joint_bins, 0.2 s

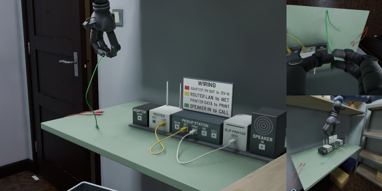R joints 95 36 -98 126 -69 -13 82, 657 -33 313, 23 24 -94, -11 97 22, 0, tips 0 -14 159, 15 5 159, -15 9 160. Torso joints 913. Base. Camera -67 -1240 474, 58 78 -22, 80 -60 0

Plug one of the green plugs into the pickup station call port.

128 128 128 128 128 128 128 0 128 128 128 128 128 128 128 128 128 128 128 128 128
